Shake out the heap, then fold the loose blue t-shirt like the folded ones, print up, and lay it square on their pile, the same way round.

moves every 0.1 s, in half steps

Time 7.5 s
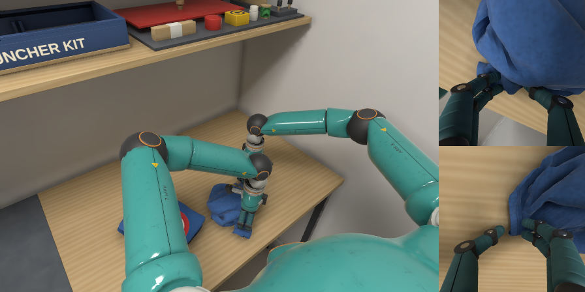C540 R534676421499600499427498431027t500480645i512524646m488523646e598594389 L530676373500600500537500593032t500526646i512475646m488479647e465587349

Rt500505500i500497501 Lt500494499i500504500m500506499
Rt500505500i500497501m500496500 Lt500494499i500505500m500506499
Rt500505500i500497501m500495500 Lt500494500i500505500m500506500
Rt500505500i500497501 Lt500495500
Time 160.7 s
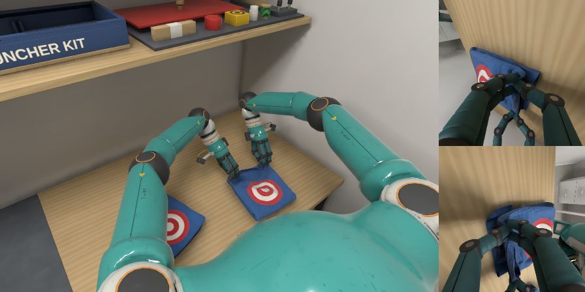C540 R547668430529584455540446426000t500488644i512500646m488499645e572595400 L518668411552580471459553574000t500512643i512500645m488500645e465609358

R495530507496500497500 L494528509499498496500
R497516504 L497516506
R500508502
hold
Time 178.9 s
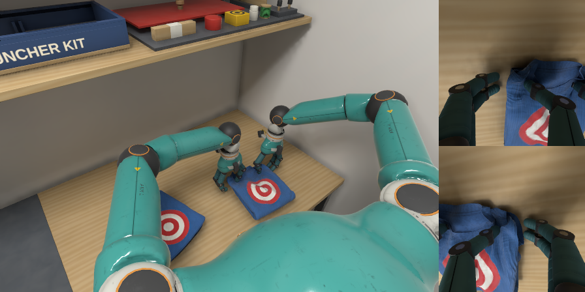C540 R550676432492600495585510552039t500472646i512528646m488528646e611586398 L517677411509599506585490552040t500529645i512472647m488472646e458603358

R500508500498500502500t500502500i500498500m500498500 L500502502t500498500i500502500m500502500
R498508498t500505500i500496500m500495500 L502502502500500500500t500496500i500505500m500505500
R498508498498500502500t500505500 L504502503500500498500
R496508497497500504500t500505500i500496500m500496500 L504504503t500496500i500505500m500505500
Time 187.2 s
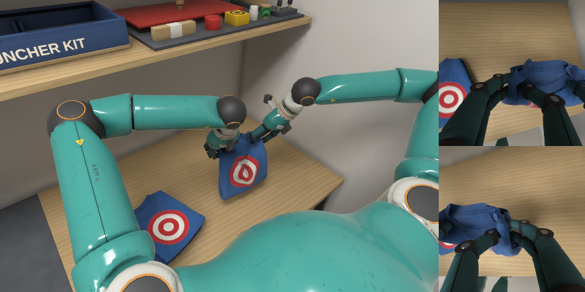C540 R534627416462588528581517556003t500480645i512501645m488501646e628564385 L504627398492589546589486543000t500514645i512497647m488497646e438568346

R452482470504504503500 L449482474504504503500
R457488475504502503500 L457488479
R468492483 L468494485502500502500
R483496491 L483498493
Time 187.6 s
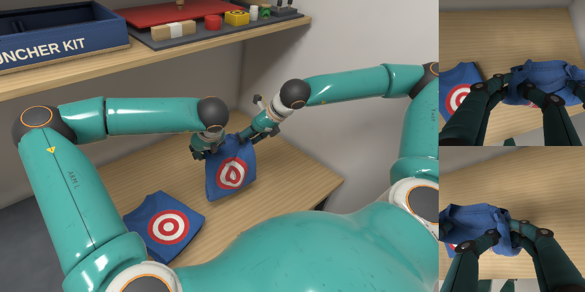C540 R525624410462587531582517555003t500480645i512501645m488501646e621562388 L494624393492587548590486541000t500514645i512497647m488497646e429567339

R496498497
hold
hold
hold
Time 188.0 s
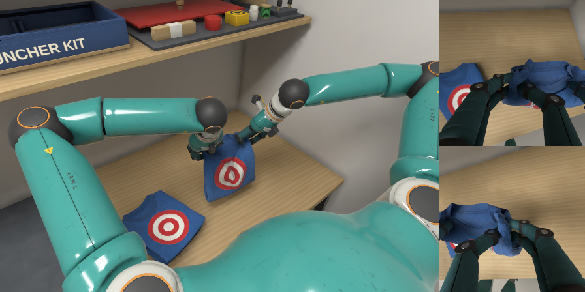C540 R525624410461587531582517555003t500480645i512501645m488501646e621562389 L494624393491587548590486541000t500514645i512497647m488497646e428567338

hold
hold
hold
B498499505
B495498517
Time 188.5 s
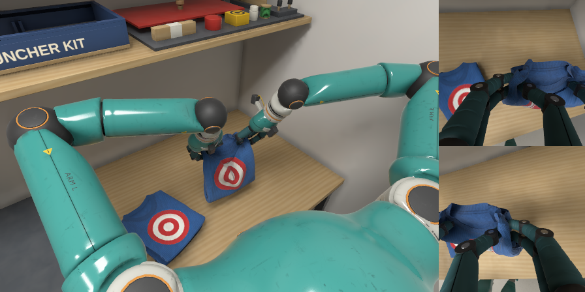C540 R524624410461587531581517556003t500480645i512501645m488501646e620562389 L493625393491587548590487542000t500514645i512497647m488497646e428567338

B490496532
L501498496 B485495546
B481493557
B478492565
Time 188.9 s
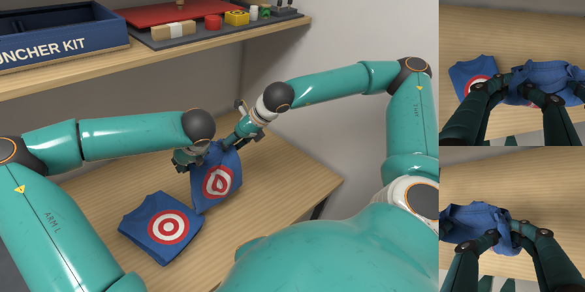C540 R511624400457587524572517567003t500480645i512501645m488501646e611562394 L482624379484587546583486555000t500514645i512497647m488497646e427567318

B477491570
B477491572
B477491570
Ri500480488 B479492564
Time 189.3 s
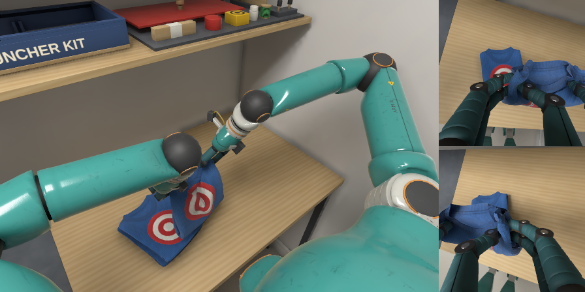C540 R494624384453587515557517581003t500480645i512501645m488501646e594562399 L472624357475587542569486571000t500514645i512497647m488497646e430567286

B482493556
L500500502 B486495545
B490497531
B495498515
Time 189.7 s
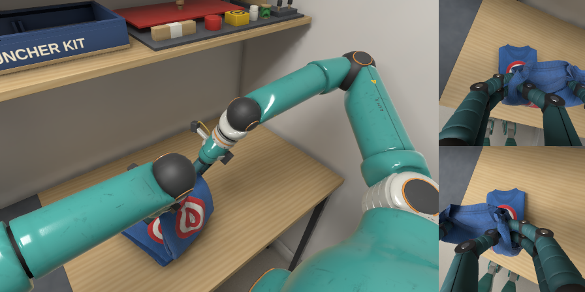C540 R487624373451587509546517587003t500480645i512501645m488501646e582562400 L468624344470587538560486579000t500514645i512497647m488497646e436567265

hold
hold
hold
hold
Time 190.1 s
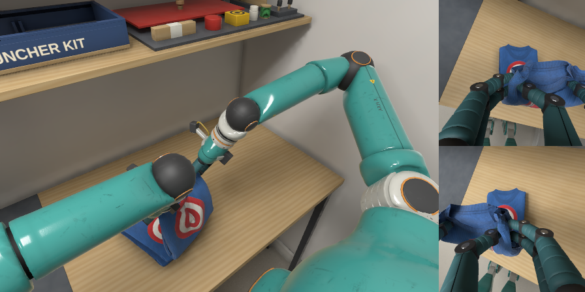C540 R487624374451587509546517587003t500480645i512501645m488501646e581562400 L467624344470587538560487579000t500514645i512497647m488497646e436567265

hold
hold
hold
hold
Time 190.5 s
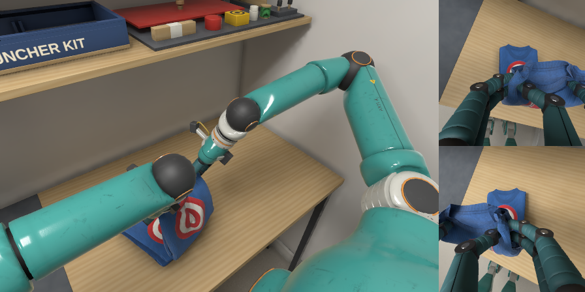C540 R487624373451587509546517587003t500480645i512501645m488501646e581562400 L467624344470587538560487579000t500514645i512497647m488497646e436567265

hold
hold
hold
hold
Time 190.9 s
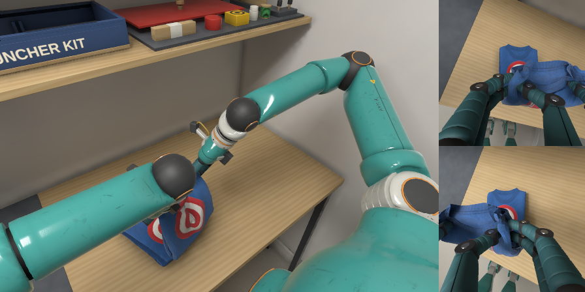C540 R487624373451587509546517587003t500480645i512501645m488501646e581562400 L467624344470587538560487579000t500514645i512497647m488497646e436567265

hold
hold
hold
hold
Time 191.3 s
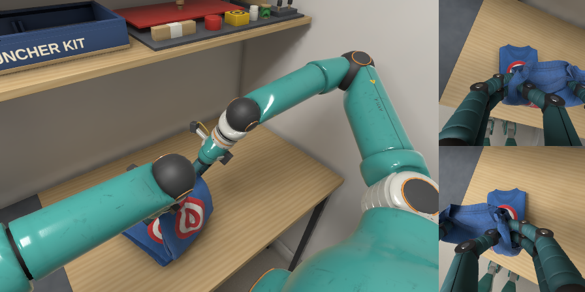C540 R487624373451587509546517587003t500480645i512501645m488501646e581562400 L467624344470587538560487579000t500514645i512497647m488497646e436567265

hold
R498510500 L498510500
R498520500 L496520501500502500500
R496532501500502500500 L493532503
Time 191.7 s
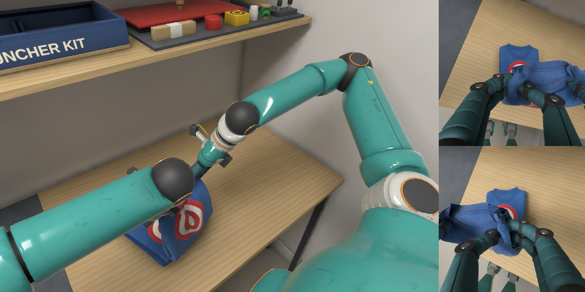C540 R487627373451587509546517587003t500480645i512501645m488501646e581563401 L467627344470587538561487578000t500514645i512497647m488497646e436568265

R491538503 L491538505500502500500
R489540504498502500500 L487540506500502498500
R487538508498502498500 L482536509499502496500
R482534511497500495500 L480532513497500493500
